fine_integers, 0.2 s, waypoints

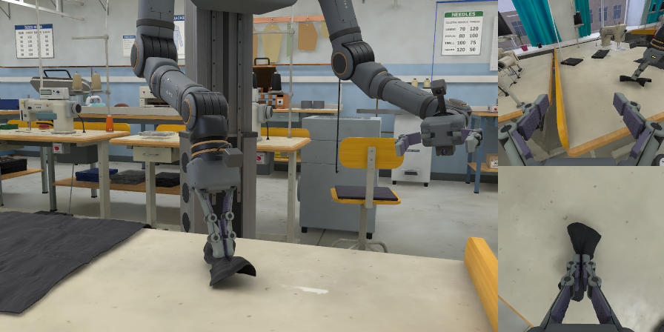R 449 -246 44, 34 -1 -94, -5 -100 0, 3. L 541 120 196, 51 -84 -21, -86 -49 -13, 106. Camera 1105 -550 287, -87 47 -15, 47 88 1
44915,-24605,4367,30865,-700,5436,263,54135,11973,19580,17473,-11486,15295,10599

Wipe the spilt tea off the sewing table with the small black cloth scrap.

47114,-20648,3773,31096,1594,5649,125,54139,11978,19560,17468,-11488,15304,10600
